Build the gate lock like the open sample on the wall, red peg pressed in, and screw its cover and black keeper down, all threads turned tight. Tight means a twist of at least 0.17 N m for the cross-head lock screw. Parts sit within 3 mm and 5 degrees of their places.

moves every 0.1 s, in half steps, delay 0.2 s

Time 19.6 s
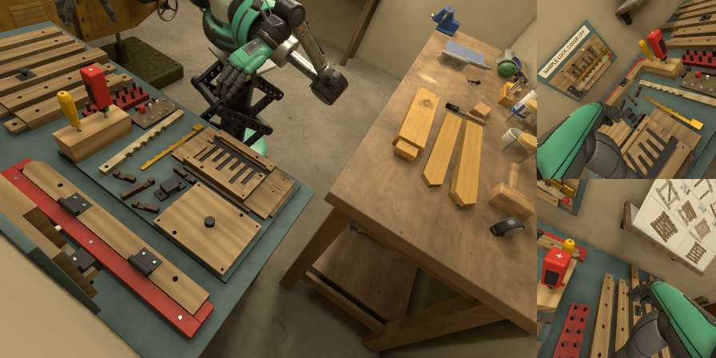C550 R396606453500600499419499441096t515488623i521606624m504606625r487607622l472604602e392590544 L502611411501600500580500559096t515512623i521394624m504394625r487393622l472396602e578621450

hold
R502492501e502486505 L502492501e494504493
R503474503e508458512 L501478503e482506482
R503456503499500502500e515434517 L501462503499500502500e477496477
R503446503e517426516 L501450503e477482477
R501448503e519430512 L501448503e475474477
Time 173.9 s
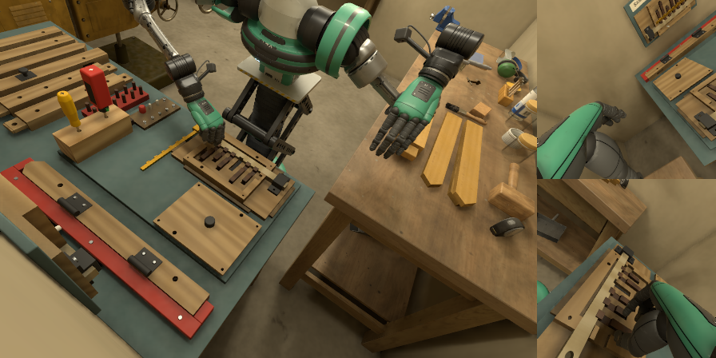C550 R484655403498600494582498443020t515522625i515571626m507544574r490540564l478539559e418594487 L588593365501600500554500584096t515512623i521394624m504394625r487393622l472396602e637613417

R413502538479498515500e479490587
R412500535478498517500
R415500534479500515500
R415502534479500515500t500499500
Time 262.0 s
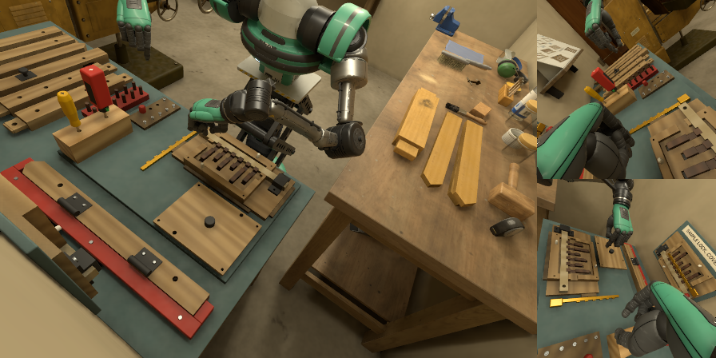C550 R438610432500600499528499404009t515530624i516564626m506543574r490540566l478539559e417580537 L487624381489599504590512457000t521456580i517452624m506457574r490460566l477461560e580620387

L520418504500468496500e508456482
L523440503500464496500
L523460503500464496500
L523480503500462496500
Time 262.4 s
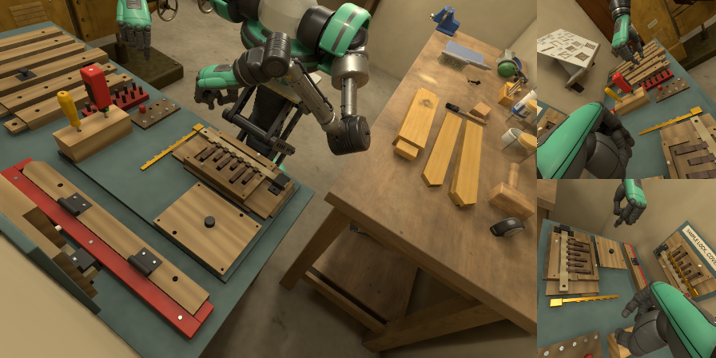C550 R438610432500600499528499404009t515530624i516564626m506543574r490540566l478539559e417580537 L491605381491600501597510477000t521456580i517452624m506457574r490460566l477461560e581611383

L523494503500462496500
L523500503500462496500
L521504502502464494500
L521514502502464494500
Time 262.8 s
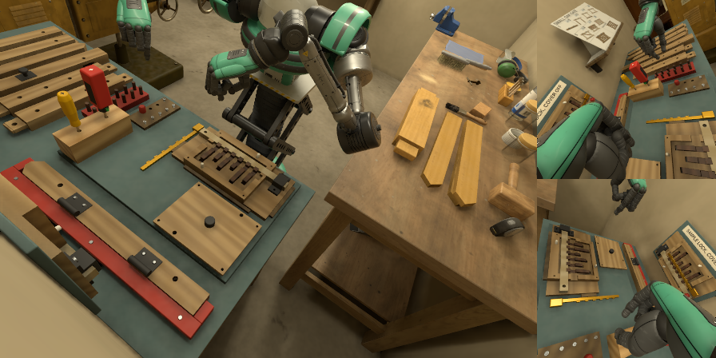C550 R438610432500600499528499404009t515530624i516564626m506543574r490540566l478539559e417580537 L496601382493600498600507505000t521456580i517452624m506457574r490460566l477461560e586609382

L523530501502462496500
L523552503502462496500
L521574502502464496500
L517592501502472496500
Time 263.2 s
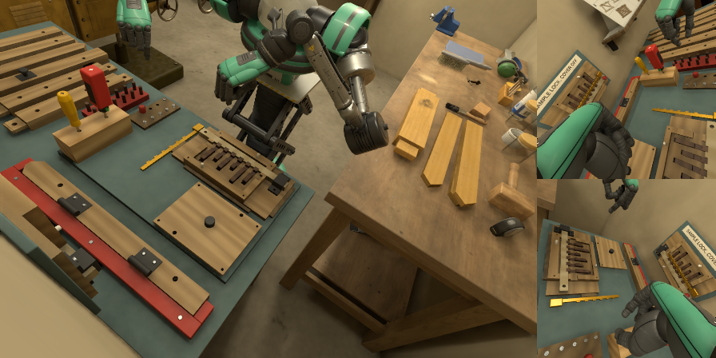C550 R438610432500600499528499404009t515530624i516564626m506543574r490540566l478539559e417580537 L501606382497600498594504533000t521456580i517452624m506457574r490460566l477461560e592611384

L511602500502480496500
L508606501501486498500
L506606500500488500500
L506606500500488500500
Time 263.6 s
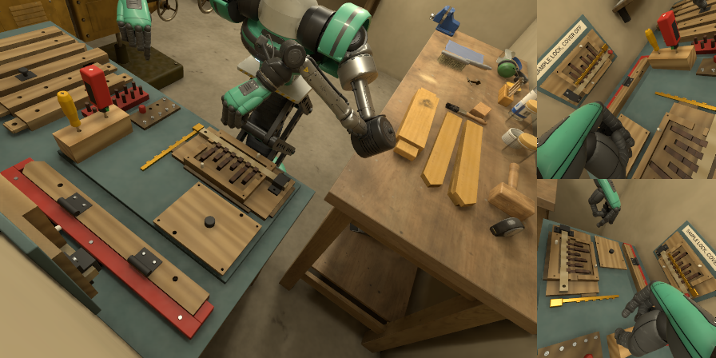C550 R438610432500600499528499404009t515530624i516564626m506543574r490540566l478539559e417580537 L504626383499600499586501551000t521456580i517452624m506457574r490460566l477461560e602618390

L506604500501490498500
L506590500501490498500
L506574502500492500500
L504554502500494500500
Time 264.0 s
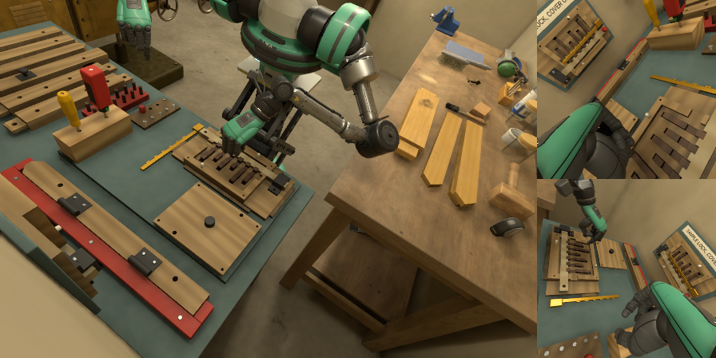C550 R438610432500600499528499404009t515530624i516564626m506543574r490540566l478539559e417580537 L506649383501600499582500558000t521456580i517452624m506457574r490460566l477461560e608624396

L502536501
L500516500500498500500
L500504500
hold
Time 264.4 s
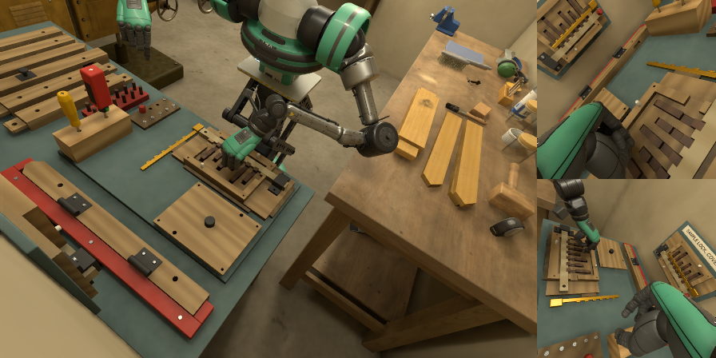C550 R438610432500600499528499404009t515530624i516564626m506543574r490540566l478539559e417580537 L506660383501600500579500561000t521456580i517452624m506457574r490460566l477461560e609626398

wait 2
L500506500
L501512498
L503514499
L502514501497500501500
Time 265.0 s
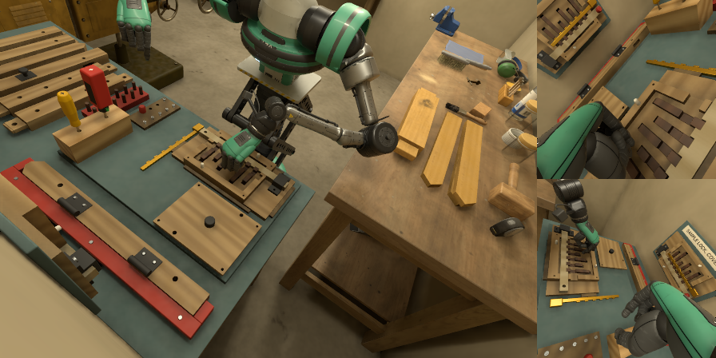C550 R438610432500600499528499404009t515530624i516564626m506543574r490540566l478539559e417580537 L506661383500600499579500561000t521456580i517452624m506457574r490460566l477461560e609626399

L503512503
L504506506500498500500
L504502506
L505500504
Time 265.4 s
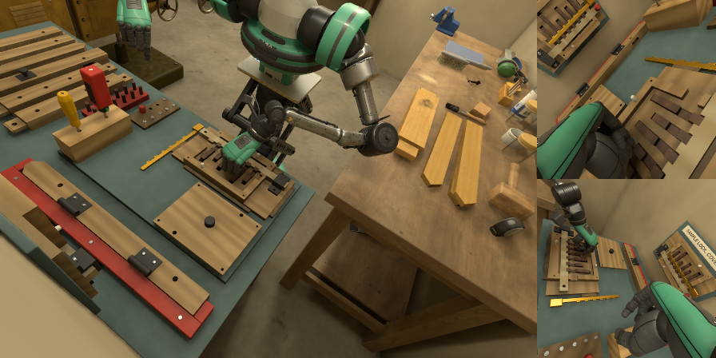C550 R438610432500600499528499404009t515530624i516564626m506543574r490540566l478539559e417580537 L507664383500600499579501561000t521456580i517452624m506457574r490460566l477461560e610627399

hold
hold
L498498499
L495496496
hold
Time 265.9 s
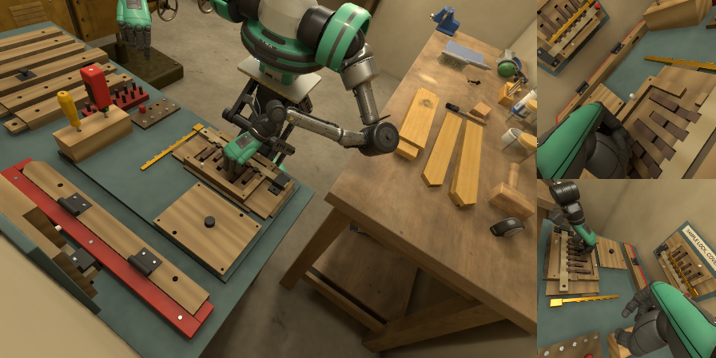C550 R438610432500600499528499404009t515530624i516564626m506543574r490540566l478539559e417580537 L507664384500600499579501562000t521456580i517452624m506457574r490460566l477461560e611627400

hold
hold
L500490500
L500478500
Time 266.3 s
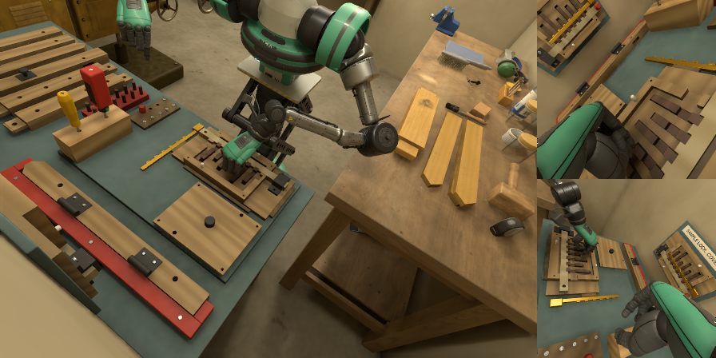C550 R438610432500600499528499404009t515530624i516564626m506543574r490540566l478539559e417580537 L507663383500600499579500562000t521456580i517452624m506457574r490460566l477461560e610627399

L502470501
L502468501
L500480500
hold
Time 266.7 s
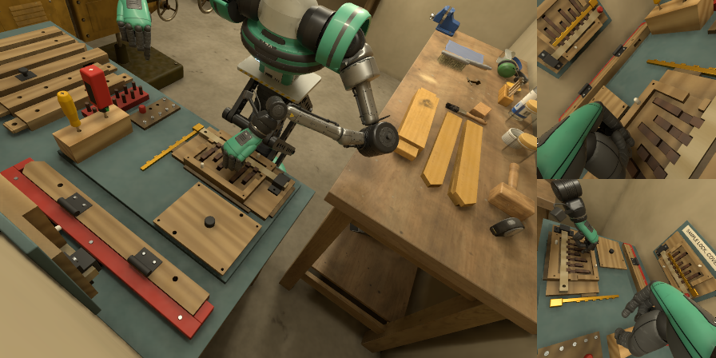C550 R438610432500600499528499404009t515530624i516564626m506543574r490540566l478539559e417580537 L507659383500600499579501562000t521456580i517452624m506457574r490460566l477461560e610625398

L500498500
hold
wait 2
L483490515500508500500
L465480531500516500500e463508485
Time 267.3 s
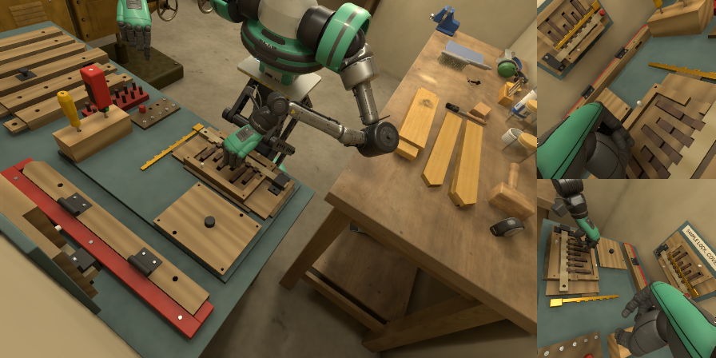C550 R438610432500600499528499404009t515530624i516564626m506543574r490540566l478539559e417580537 L507657383500600499579501562000t521456580i517452624m506457574r490460566l477461560e610625398

L445476549501524498500e440514482
L431478562501530498500e424520484
L425484566500536500500
L428492563500538500500
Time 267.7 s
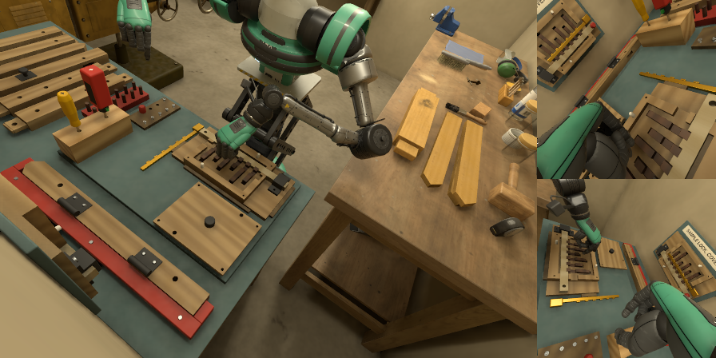C550 R438610432500600499528499404009t515530624i516564626m506543574r490540566l478539559e417580537 L498653391501600499586500550000t521456580i517452624m506457574r490460566l477461560e597628395

L431496556500536500500
L436502549501536503500
L439518544501536503500
L445534538502536501500
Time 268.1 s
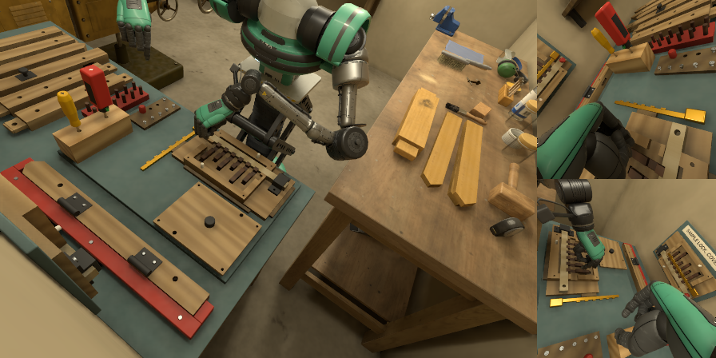C550 R438610432500600499528499404009t515530624i516564626m506543574r490540566l478539559e417580537 L482652404501600499597499525000t521456580i517452624m506457574r490460566l477461560e581631394

L459548526502528501500
L472556515499518502500
L484548508499512502500
L491532505501508503500
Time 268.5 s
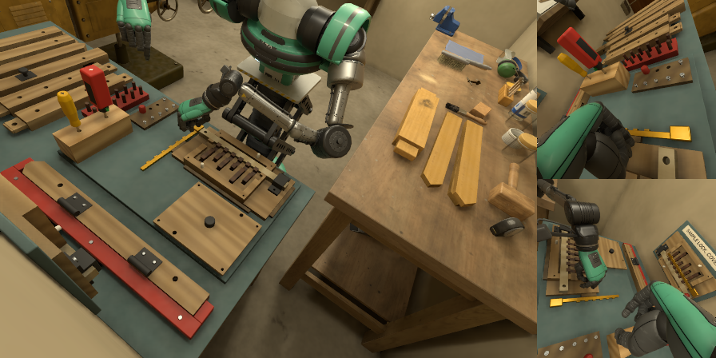C550 R437610432500600499528499404009t515530624i516564626m506543574r490540566l478539559e417580537 L471660411501600500600499501000t521456580i517452624m506457574r490460566l477461560e574634396

L497518503
hold
hold
hold
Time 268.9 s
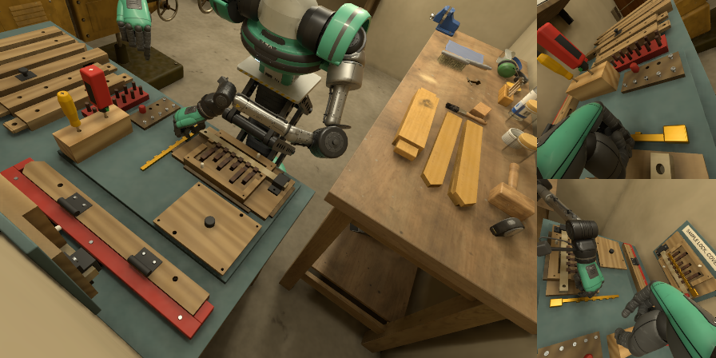C550 R438610432500600499528499404009t515530624i516564626m506543574r490540566l478539559e417580537 L469667412500600500600500496000t521456580i517452624m506457574r490460566l477461560e574635397

hold
L500506500
L501512498
L501514498
L499514497
L497512501
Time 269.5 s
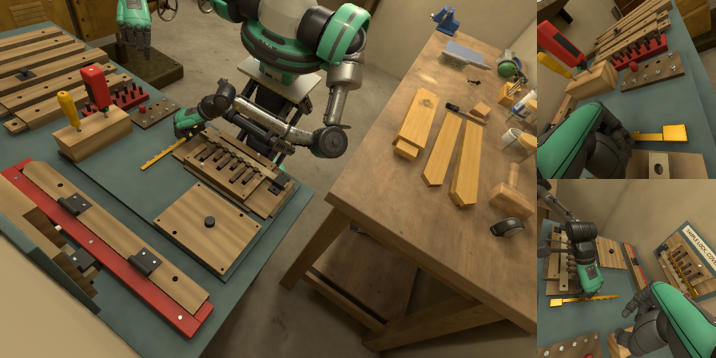C550 R438610432500600499528499404009t515530624i516564626m506543574r490540566l478539559e417580537 L469668412500600500600500496000t521456580i517452624m506457574r490460566l477461560e575635398

L494506504
L490502509i499497501
L484502513
L479502515i499496502
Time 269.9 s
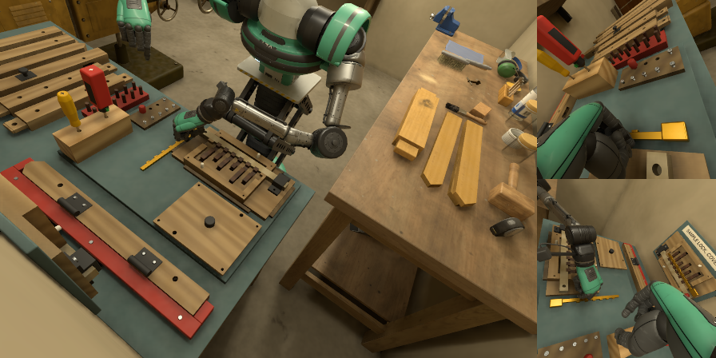C550 R438610432500600499528499404009t515530624i516564626m506543574r490540566l478539559e417580537 L469670412500600500600500496000t521456580i518454623m506457574r490460566l477461560e574636398

L476502516
L475500518i499497501
L476500516
L479500515
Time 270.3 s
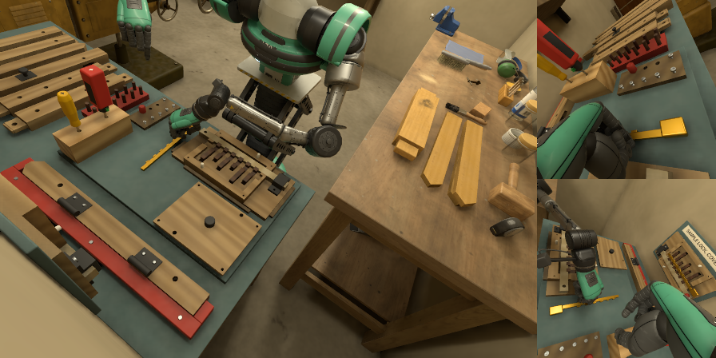C550 R438610432500600499528499404009t515530624i516564626m506543574r490540566l478539559e417580537 L464670415500600500600500496000t521456580i518454624m506457574r490460566l477461560e568637400

L482500512i499496502
L487500510
L491500507
Li499496501
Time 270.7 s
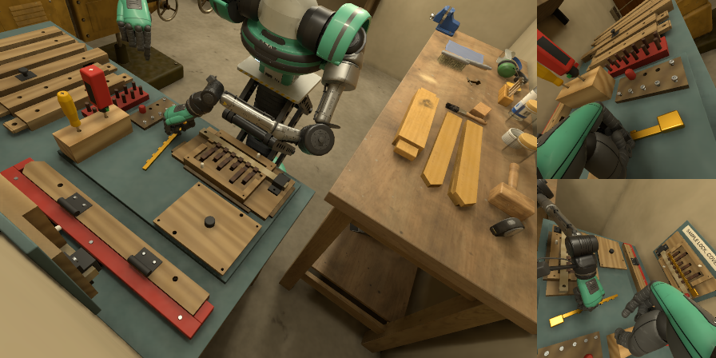C550 R438610432500600499528499404009t515530624i516564626m506543574r490540566l478539559e417580537 L460670418500600500600500496000t521456580i518454624m506457574r490460566l477461560e564637401

hold
L503496497
L508492497i499495501
L506492496i500497501
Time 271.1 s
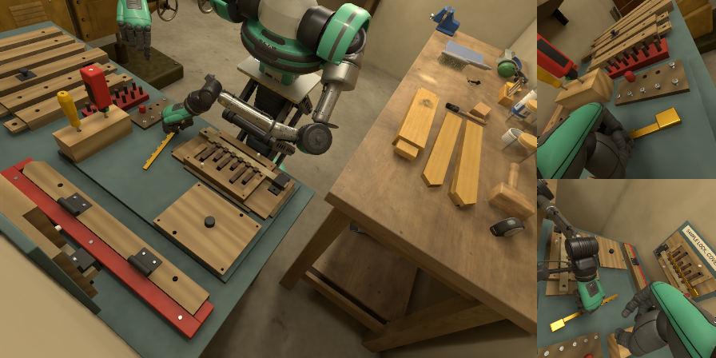C550 R438610432500600499528499404009t515530624i516564626m506543574r490540566l478539559e417580537 L459670419500600500600500496000t521456580i517453624m506457574r490460566l477461560e564637401

Li500498501
Li500499500
hold
L500498500
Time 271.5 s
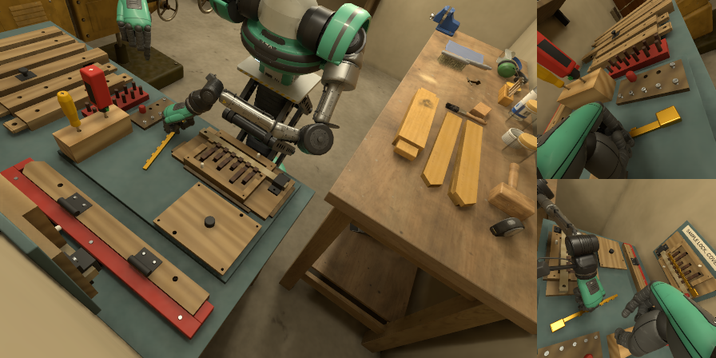C550 R438610432500600499528499404009t515530624i516564626m506543574r490540566l478539559e417580537 L460669418500600500600500496000t521456580i517451625m506457574r490460566l477461560e565637400

L500490500i500502500
L502480501i500503499
L502470501i500502500
L500468500i500499500
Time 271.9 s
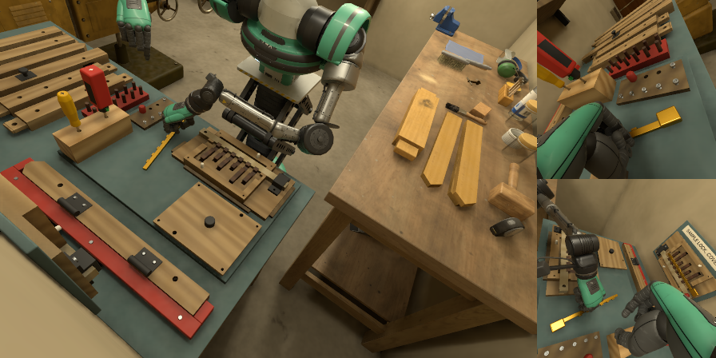C550 R438610432500600499528499404009t515530624i516564626m506543574r490540566l478539559e417580537 L460667418500600500600500496000t521456580i517453624m506457574r490460566l477461560e564636400

L500478500
hold
L500500500
hold
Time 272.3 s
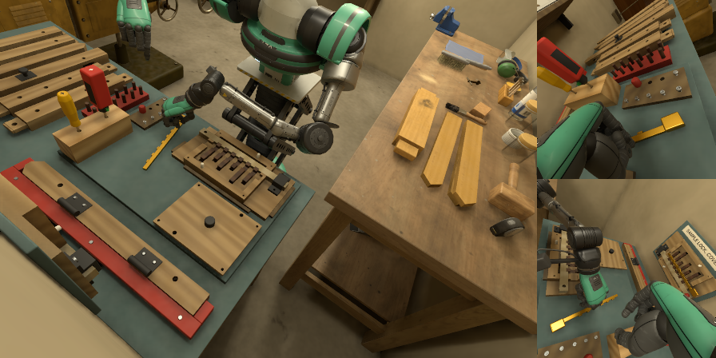C550 R438610432500600499528499404009t515530624i516564626m506543574r490540566l478539559e417580537 L460663418500600500600500496000t521456580i518454624m506457574r490460566l477461560e563635399

hold
Lt500498505i498490503
Lt498508529i497471505
Lt495532543i496458503l501500500
Lt495550534i499454498
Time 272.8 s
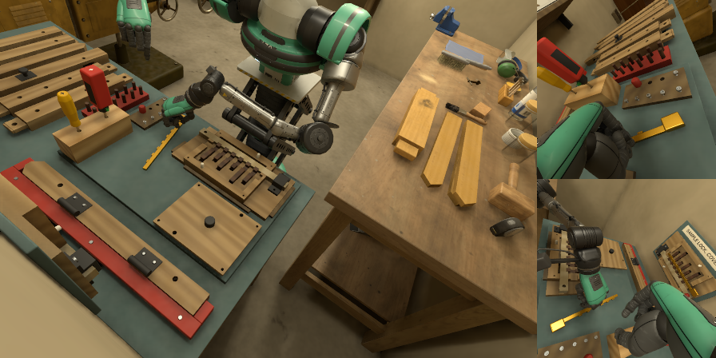C550 R438610432500600499528499404009t515530624i516564626m506543574r490540566l478539559e417580537 L460663418500600500600500496000t521455590i516443627m506457574r490460566l477461560e563635399

Lt496547513i500469496l501500500
Lt499525501i501484497
Lt500510498i501490497
Lt500504499
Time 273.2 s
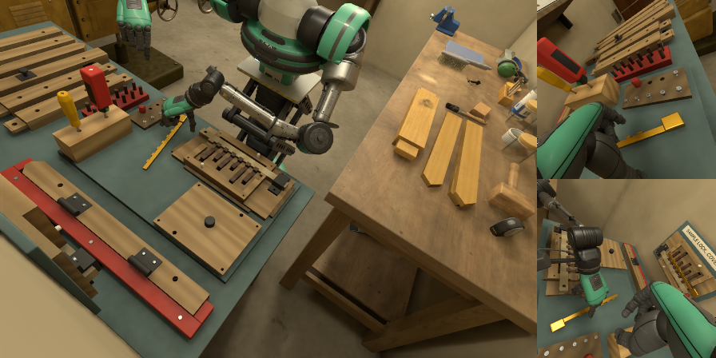C550 R438610432500600499528499404009t515530624i516564626m506543574r490540566l478539559e417580537 L460663418500600500600500496064t515508624i515402626m506457574r490460566l478461560e563635399

hold
Li500497499
hold
hold
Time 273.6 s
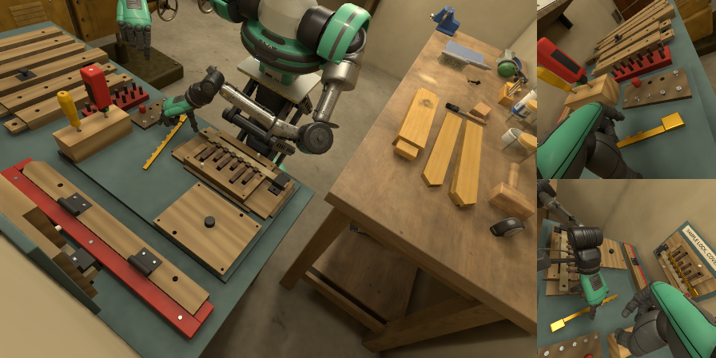C550 R438610432500600499528499404009t515530624i516564626m506543574r490540566l478539559e417580537 L460663418500600500600500496071t515512623i515396624m506457574r490460566l478461560e563635399

L498502499496504500500t500492501i500504501
L496506500494508500500t500486501i500510501
L494508500494508500500t500486499i500512501
L494508498493508501500t500489495i500513496
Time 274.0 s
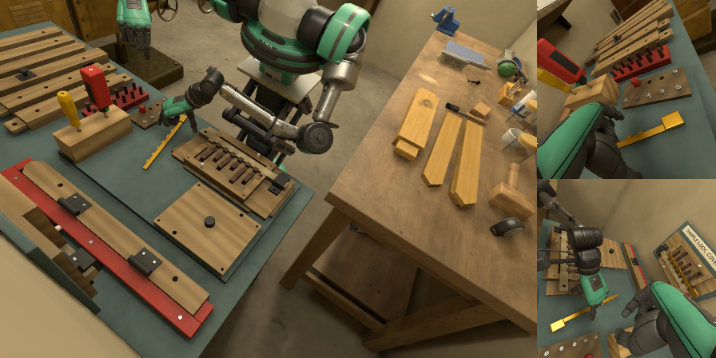C550 R438610432500600499528499404009t515530624i516564626m506543574r490540566l478539559e417580537 L460664418500600497600500493061t515504624i516400625m506457574r490460566l478461560e563635399

L493506497491508501500t500489488i500513488
L493506497491508501500t500489484i500513483
L494508500493508501500t501490488i501510488
L494508500493508501500t501488493i501510494
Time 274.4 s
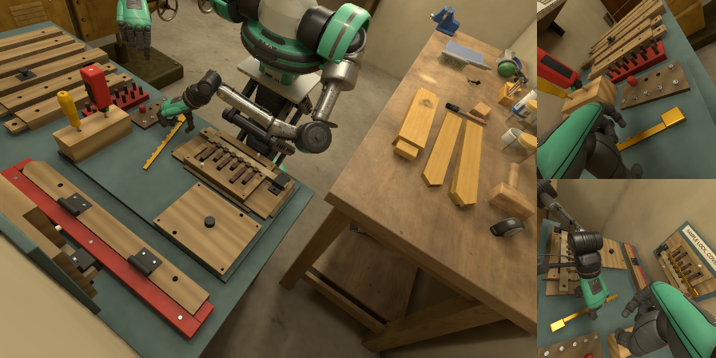C550 R438610432500600499528499404009t515530624i516564626m506543574r490540566l478539559e417580537 L458665417500600491599499487034t516488613i516420613m506457574r490460566l478461560e561634399

L494508498492508503500t501490498i501510499
L494508498492508503500t501496500i501505500
L494508498493508501500i500504500
L492508499491508501500t500501500i500502500
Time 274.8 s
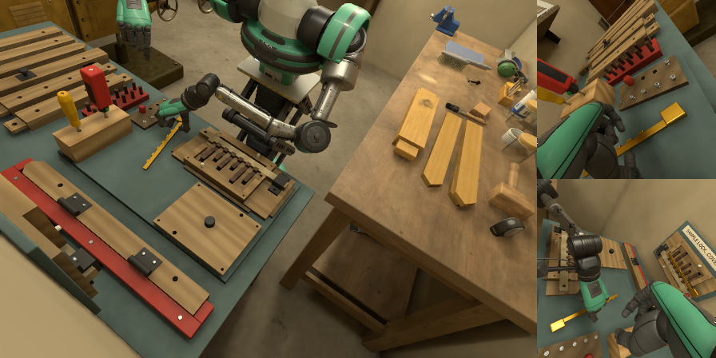C550 R438610432500600499528499404009t515530624i516564626m506543574r490540566l478539559e417580537 L457667416497599486598500481017t517476607i517431608m506457574r490460566l478461560e561634399

L492508499493508501500t500499500
L494506498493508501500t500496500
Lt500495498i501506498m500500499r500500499l501500499
L500500500499502502500t500498500i500501500m500500501l501500500
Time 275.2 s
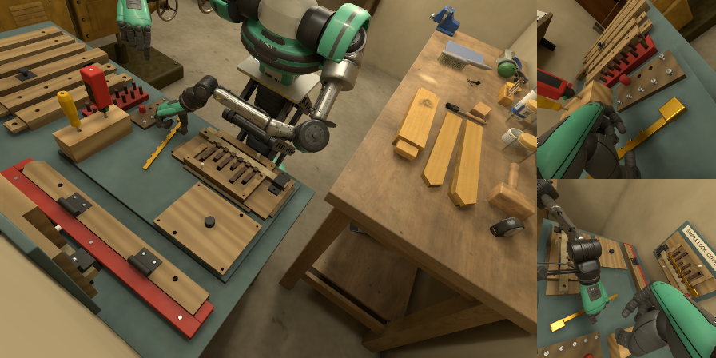C550 R438610432500600499528499404009t515530624i516564626m506543574r490540566l478539559e417580537 L455669416496598480597499475015t517475607i517433608m506457574r490460566l478461560e560633399

Lt500497499i500503499m500499500l500500499
Lt500500501i500497501m500500501l500500501
Ll501500500
Lr500500501l501500500
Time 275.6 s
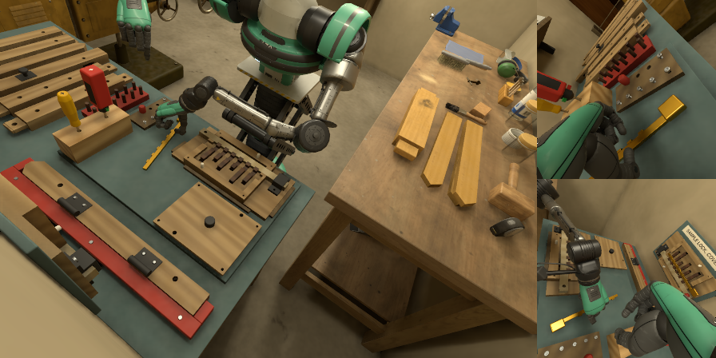C550 R438610432500600499528499404009t515530624i516564626m506543574r490540566l478539559e417580537 L455669416495598480597500474010t517471606i518436607m506456574r490460566l478461559e560633399

Lt500501500
hold
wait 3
L500520500
L498536499500498500500
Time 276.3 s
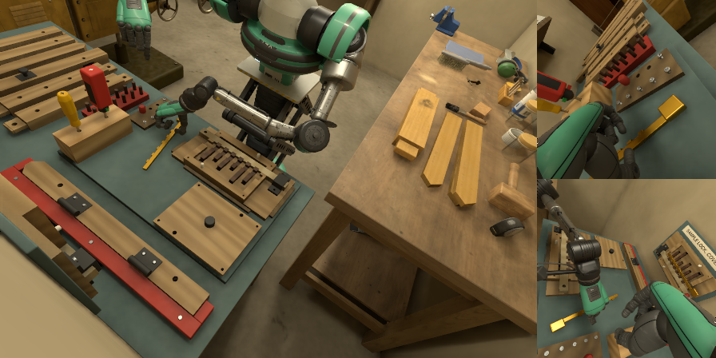C550 R438610432500600499528499404009t515530624i516564626m506543574r490540566l478539559e417580537 L455669416495598480597500474013t517473607i518433608m506457574r490460566l479461560e560633399

L500532500
L500518500e503500499
hold
hold
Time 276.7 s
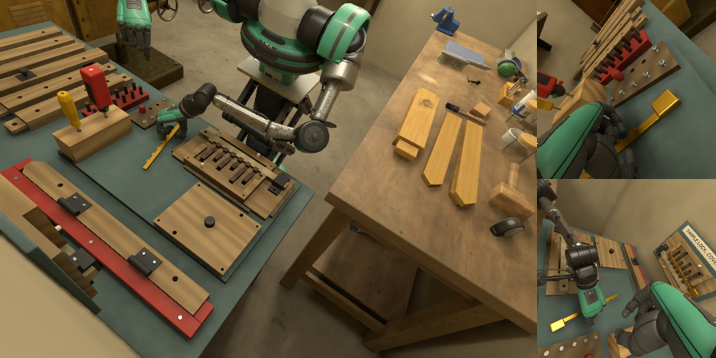C550 R438610432500600499528499404009t515530624i516564626m506543574r490540566l478539559e417580537 L455675416495598480597500475013t517473607i518434608m506457574r490460566l479461560e561635400

Lt501497500i500503500
Lt500495500i500505500
hold
Li500505501
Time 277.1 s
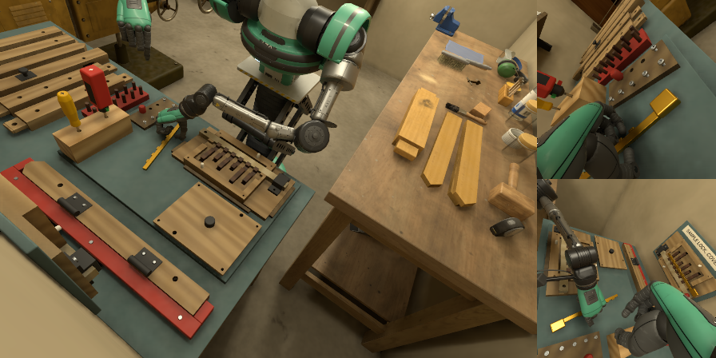C550 R438610432500600499528499404009t515530624i516564626m506543574r490540566l478539559e417580537 L455675416495598480597500475009t518470607i518436608m506457574r490460566l479461560e561635399

Lt500498500i500505501
hold
Lt500498500i501506500
Lt500497500i501506500
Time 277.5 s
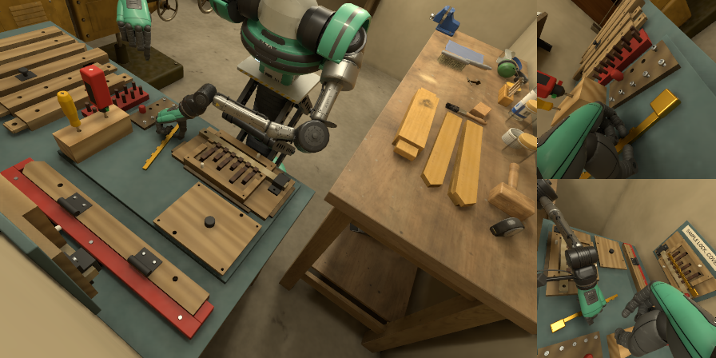C550 R438610432500600499528499404009t515530624i516564626m506543574r490540566l478539559e417580537 L454675416495598480597500475003t517467607i518441608m506457574r490460566l479461560e561635399

Lt500499499i500501499
Lt501495496i501507495m500500498r500499498l500500499
Lt502488492i503513491m500500497r500500497l500500497
Lt503483490i504518489m500500497r500500497
Lm500500497r500500497l501500497
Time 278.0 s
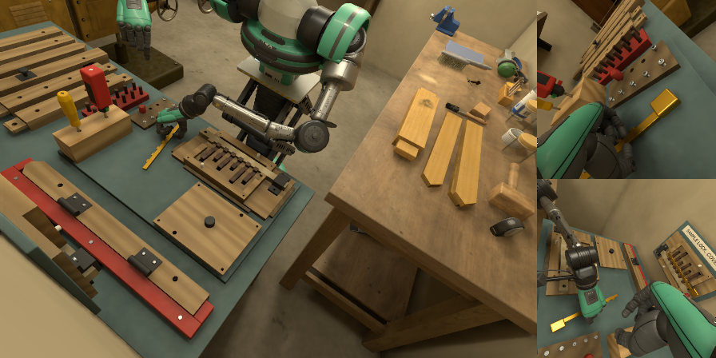C550 R438610432500600499528499404009t515530624i516564626m506543574r490540566l478539559e417580537 L455675416495598480597500475001t518465606i518442607m506457573r490460565l479461558e561635400

Lt502482490i504518489m500500497r500500497
Li504518488m500500497r500500497l501499498
Lm500500497r500500497l500500498
hold
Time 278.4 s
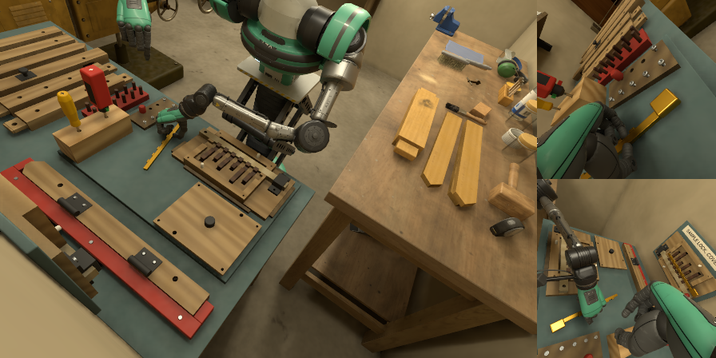C550 R438610432500600499528499404009t515530624i516564626m506543574r490540566l478539559e417580537 L455675416495598480597500475001t518465606i518443608m507457569r490460561l479461555e561635400

Lm500500497r500499497l500500498
hold
Lm500500497l500499498
hold
L502494501m500499498r500499499l500499499
L502482501
